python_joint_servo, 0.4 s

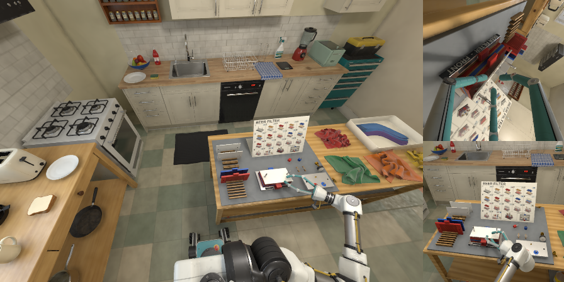R joints 136 128 -118 97 135 -77 -74, 382 -541 107, 66 69 -30, 21 22 95, 33, tips 0 -24 199, 19 11 199, -19 11 200. Torso joints 335. Base. Camera 88 -21 993, 60 -6 -79, -11 -99 -1
arm.servo_j([2.373, 2.228, -2.056, 1.693, 2.352, -1.349, -1.297])
arm.gripper.move(0.033)
arm.move_thumb(0.000, -0.024, 0.199)
arm.move_index(0.019, 0.011, 0.199)
arm.move_middle(-0.019, 0.011, 0.200)
torso.move(0.335)
base.move(0.000, 0.000, 0.000)

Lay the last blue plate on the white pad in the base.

arm.servo_j([2.365, 2.229, -2.029, 1.653, 2.357, -1.394, -1.314])
arm.move_index(0.019, 0.012, 0.199)
